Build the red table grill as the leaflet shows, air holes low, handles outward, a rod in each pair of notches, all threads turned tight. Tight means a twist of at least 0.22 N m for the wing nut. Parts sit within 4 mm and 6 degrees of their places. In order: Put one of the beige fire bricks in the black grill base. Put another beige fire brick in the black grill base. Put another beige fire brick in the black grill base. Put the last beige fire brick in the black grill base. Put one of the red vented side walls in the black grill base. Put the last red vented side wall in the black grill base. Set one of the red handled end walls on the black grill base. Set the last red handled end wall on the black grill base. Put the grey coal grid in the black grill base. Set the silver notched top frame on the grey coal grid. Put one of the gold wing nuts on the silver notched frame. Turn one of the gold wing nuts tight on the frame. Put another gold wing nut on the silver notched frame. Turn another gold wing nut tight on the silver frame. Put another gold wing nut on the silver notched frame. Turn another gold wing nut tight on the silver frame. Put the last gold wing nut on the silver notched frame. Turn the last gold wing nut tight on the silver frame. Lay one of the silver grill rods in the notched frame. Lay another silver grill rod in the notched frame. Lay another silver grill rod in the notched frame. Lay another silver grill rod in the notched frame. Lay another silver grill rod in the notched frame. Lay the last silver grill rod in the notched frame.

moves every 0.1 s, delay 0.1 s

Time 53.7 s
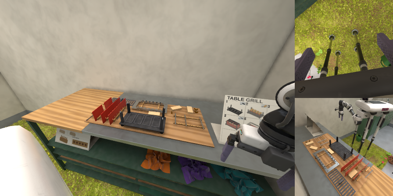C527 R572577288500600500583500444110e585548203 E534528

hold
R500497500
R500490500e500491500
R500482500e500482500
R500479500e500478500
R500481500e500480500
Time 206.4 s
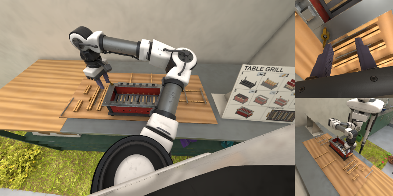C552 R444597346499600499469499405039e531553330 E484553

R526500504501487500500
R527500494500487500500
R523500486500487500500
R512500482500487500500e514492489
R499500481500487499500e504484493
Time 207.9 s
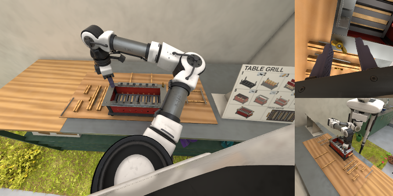C552 R453596349499600499542500409040e538555327 E484553

R488500503e488488503
R489500501
hold
hold
hold
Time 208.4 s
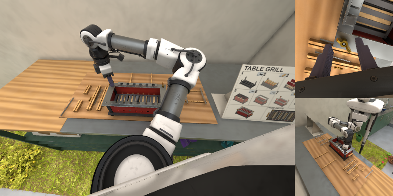C552 R451596350499600499545500411040e537551326 E484553

R500507500
R500513500500500500460
R500510500
hold
hold
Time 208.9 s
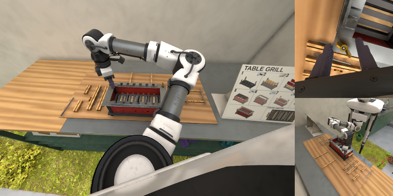C552 R451600350499600499545500411035e537553326 E484553

hold
hold
R500500500500502500500
R500500500500514500500
R500500500500528500500
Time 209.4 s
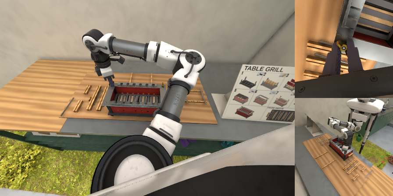C552 R451600350499600499542500409012e537553327 E484553

R500499500500539500500
R501499500500545500500
R501499500500547499500
R500499500500548499500
R500499500500548500500e500495498
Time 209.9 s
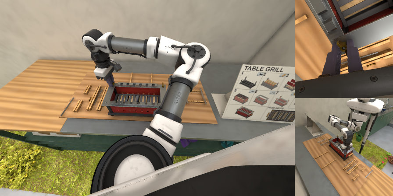C552 R451600350499600499466499406012e537546324 E484553

R500499500500548500500e500500500
R500499500500548500500e500503501
R500499500500546500500e500505502
R500499500500537500500
R500499500500527500500
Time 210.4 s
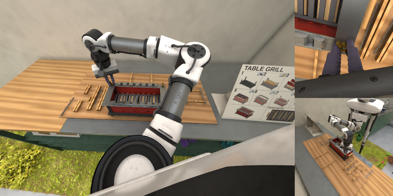C552 R451600350499600499406499465012e537546324 E484553

R501499500500515500500
R501499500500506500500
hold
hold
R500499500500502500517
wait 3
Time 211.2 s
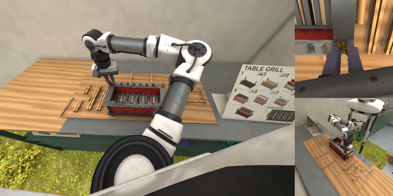C552 R451600350499600499402499482013e537544324 E484553

hold
hold
hold
hold
R500495499
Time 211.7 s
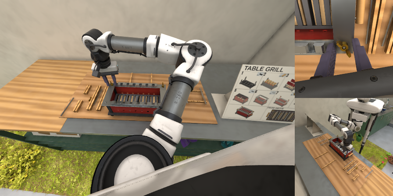C552 R451600350499600500401499483030e537544324 E484553

R500485499
R494479499500494500520
R482478498500484500500
R470488497500474500500
R461505496500466500500
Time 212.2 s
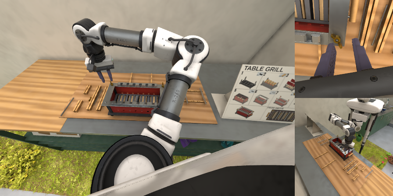C552 R445591349499600500406499467031e534541324 E484553

R458518496500462500500
R457523495500462500500
R457526495501462500500
R457529495501463500500
R460531495500464500500
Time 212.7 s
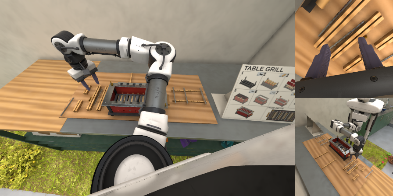C552 R423602347500600500450499414050e514550334 E484553

R463532496500467501500
R471529497500474501500
R482523498500483501500
R491515499500492500500
R497507500
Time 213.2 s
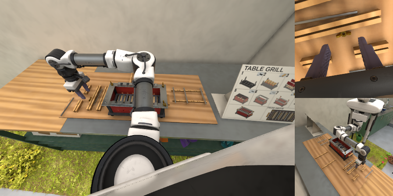C552 R407617345499600499495499400050e498560338 E484553

hold
R500500500500500501500
hold
hold
R500507500500501500496
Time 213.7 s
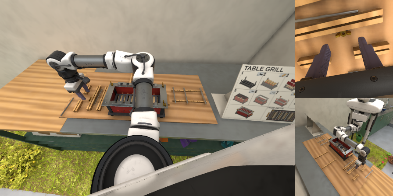C552 R407618345499600499496499400050e497561338 E484553

R500515500500502500500
R500522500
R500524500501501500500
R500521500
R500514500
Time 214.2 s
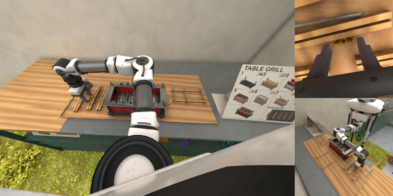C552 R407627345499600500494499400046e497565339 E484553

R500507500
hold
hold
hold
R500500500500500500476
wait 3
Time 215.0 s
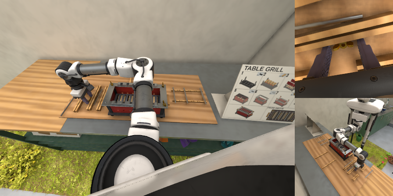C552 R407630345499600500494500400045e497567339 E484553

hold
hold
R498499502
R494497504
R491497506
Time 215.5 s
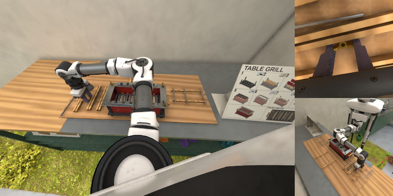C552 R406630345499600500494500400033e497567339 E484553

R490499508
R491501507
R492503506
R495503505
hold
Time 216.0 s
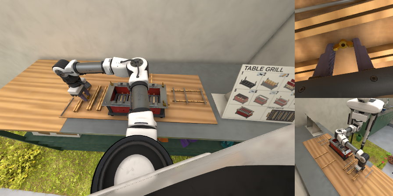C552 R401630349499600500494500400033e491567339 E484553

hold
hold
R500500500499500500511
hold
R500500499500500500500
hold
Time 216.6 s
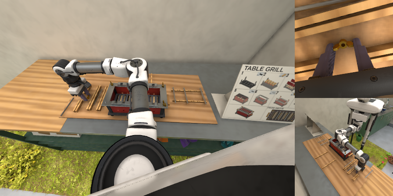C552 R401630349499600499494499400033e491567339 E484553

R500500500
hold
R500495500
R500485500
R500475500500494500496e501491499
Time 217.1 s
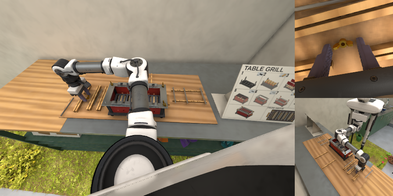C552 R401629349499600499494499400044e491567339 E484553

R500469501500483500500e499491499
R501474500500472500500
R501484500500464500500
R501493500500459500500
R501498500500457500500
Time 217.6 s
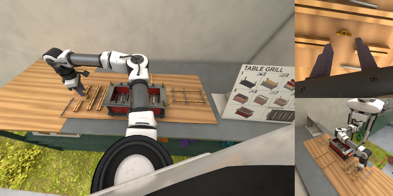C552 R401616349499600499539500408040e491563338 E484553

R502501500500457500500
R502502500500457500500
R501504500500459500500
R501505500500461500500
R501504500500468500500
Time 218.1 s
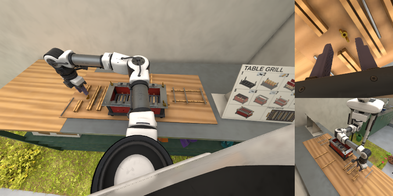C552 R402617349499600499593501464040e492565339 E484553

R501502500500477500500
R501502500500487500500
R500501500500495500500
hold
R500500500
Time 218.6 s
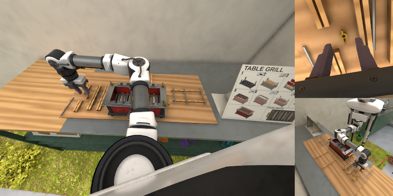C552 R402618349499600499600501493040e492566339 E484553

hold
R500504500500500499490
R500511500500499499500
R500519500500498500500
R500524500
R500523501
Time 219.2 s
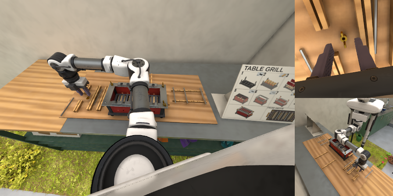C552 R403623349500600499600500495030e492568339 E484553

R500518500
R500511500
hold
hold
hold
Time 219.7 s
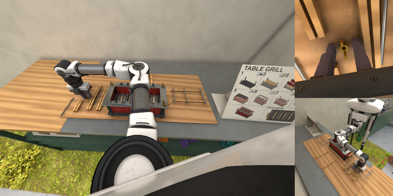C552 R402631349499600499600501495030e492572339 E484553

hold
R500501500500500500470
hold
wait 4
R500497500
R500488500
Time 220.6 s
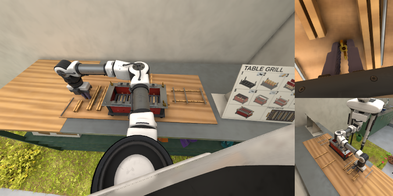C552 R402631349499600499600501495013e492572339 E484553

R504475498
R510463494e510483499
R520457488e518483499
R532458481e530480497
R541463475e539481495
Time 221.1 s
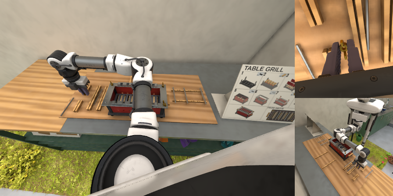C552 R407616346499600499600501495013e497566339 E484553

R546467471e542486493
R548471470e544487490
R550476470499499499500e548475483
R549481470e548474479
R546487471
